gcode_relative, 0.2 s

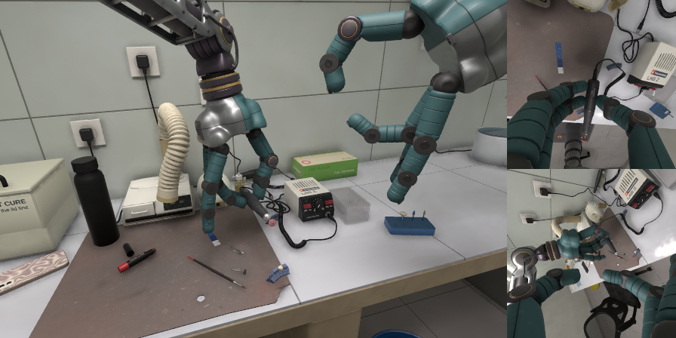R 661 -40 1115, 56 61 -56, -41 -38 -83, 44, tips 0 -37 208, 37 164 207, 0 35 210, -37 164 206. L 813 91 898, -5 -17 -98, 25 -95 16, 20, tips 0 23 232, 37 -20 234, 0 -24 233, -37 -124 232. Camera 245 223 1198, 90 -23 -38, -26 -96 -4

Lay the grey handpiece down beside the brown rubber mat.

T1 G91 G1 X0.0 Y0.0 Z0.0 A0.0 B0.0 C0.0 S43.7
T2 G91 G1 X21.1 Y3.1 Z-33.1 A4.3 B-1.3 C-4.1 S4.9
